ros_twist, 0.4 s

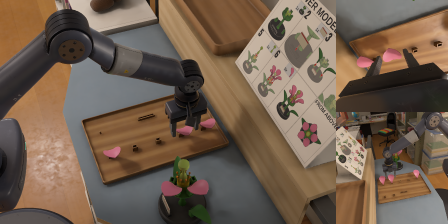R 644 81 67, -1 6 -100, -97 -23 0, 62. Base. Camera 459 -800 1098, 10 68 -73, 99 -15 0

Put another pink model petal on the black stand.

twist: {linear: {x: -0.001, y: 0.000, z: -0.003}, angular: {x: 0.00, y: 0.00, z: 0.00}}
gripper: {position: 0.022}
cmd_vel: {linear: {x: 0.000, y: 0.000}, angular: {z: 0.000}}
